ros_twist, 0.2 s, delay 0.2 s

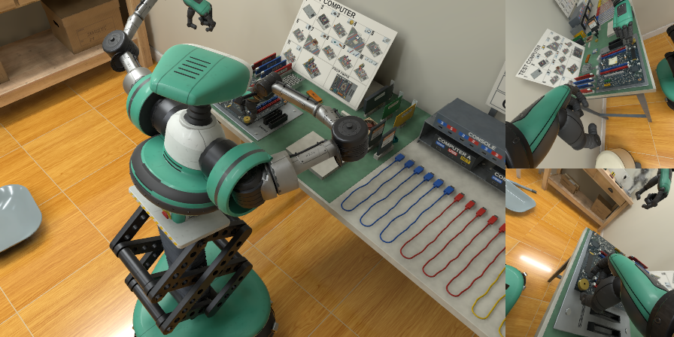R 365 120 902, 2 0 -100, 11 99 0, 19, tips 14 23 124, 15 71 125, 7 43 74, -10 40 66, -21 39 59. L 457 497 1023, 0 0 -100, -50 87 0, 22, tips 17 -21 106, 17 -72 108, 6 -44 74, -10 -41 66, -21 -39 59. Base. Camera -407 -819 1964, 43 51 -74, 76 -65 -1

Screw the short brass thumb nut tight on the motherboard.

right_twist: {linear: {x: 0.003, y: 0.002, z: -0.005}, angular: {x: -0.02, y: 0.00, z: 2.05}}
right_gripper: {position: 0.019}
right_thumb: {thumb_x: 0.000, thumb_y: 0.000, thumb_z: 0.000}
right_index: {index_x: 0.000, index_y: 0.000, index_z: 0.000}
right_middle: {middle_x: 0.000, middle_y: 0.000, middle_z: 0.000}
right_ring: {ring_x: 0.000, ring_y: 0.000, ring_z: 0.000}
right_little: {little_x: 0.000, little_y: 0.000, little_z: 0.000}
left_twist: {linear: {x: 0.000, y: 0.000, z: 0.000}, angular: {x: 0.00, y: 0.00, z: 0.00}}
left_gripper: {position: 0.022}
left_thumb: {thumb_x: 0.000, thumb_y: 0.000, thumb_z: 0.000}
left_index: {index_x: 0.000, index_y: 0.000, index_z: 0.000}
left_middle: {middle_x: 0.000, middle_y: 0.000, middle_z: 0.000}
left_ring: {ring_x: 0.000, ring_y: 0.000, ring_z: 0.000}
left_little: {little_x: 0.000, little_y: 0.000, little_z: 0.000}
cmd_vel: {linear: {x: 0.000, y: 0.000}, angular: {z: 0.00}}
